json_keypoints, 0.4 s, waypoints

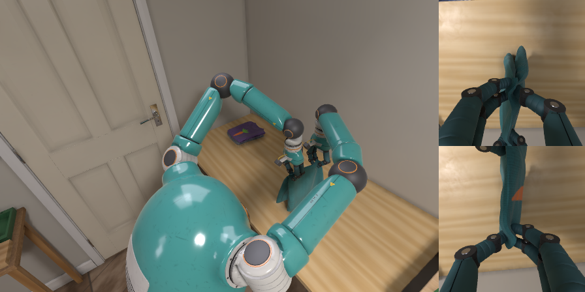R 584 19 972, -3 0 -100, 9 100 0, 0, tips 0 -13 144, 12 5 146, -12 4 146. L 457 30 971, 9 -1 -100, 10 100 0, 0, tips 0 8 143, 12 -7 146, -12 -7 148. Base. Camera -89 -435 1654, 36 72 -59, 84 -52 -12
{"right": {"points": [587.9, 19.4, 1091.4, 583.0, 9.2, 971.6, 584.9, 29.4, 971.5], "thumb": [0.0, -12.8, 144.2], "index": [11.5, 5.4, 146.1], "middle": [-11.5, 3.8, 145.6]}, "left": {"points": [446.3, 30.9, 1090.6, 457.8, 40.1, 971.1, 455.8, 20.2, 971.0], "thumb": [0.0, 7.7, 143.2], "index": [11.5, -7.3, 145.5], "middle": [-11.5, -6.6, 147.6]}, "base": [0.0, 0.0, 0.000]}

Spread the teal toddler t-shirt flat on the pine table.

{"right": {"points": [585.1, 44.6, 1114.2, 580.3, 34.5, 994.3, 582.1, 54.4, 994.2], "thumb": [0.0, 14.6, 128.4], "index": [11.5, -16.4, 133.9], "middle": [-11.5, -17.2, 133.7]}, "left": {"points": [443.4, 55.9, 1113.8, 454.7, 65.2, 994.3, 452.8, 45.3, 994.2], "thumb": [0.0, -16.7, 128.5], "index": [11.5, 12.6, 134.8], "middle": [-11.5, 19.1, 133.7]}, "base": [0.0, 0.1, 0.000]}
